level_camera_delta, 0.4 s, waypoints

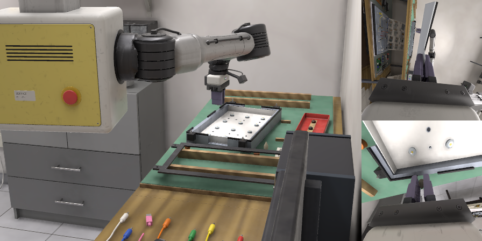R 128 504 1768, 0 100 1, -43 1 -90, 11. L -512 489 1800, 99 -2 14, -2 -100 0, 2. Base. Camera 586, -1 31 95, 100 2 0

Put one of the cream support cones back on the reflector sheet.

R554520450499501500494 L500499499499500498498 B500500500
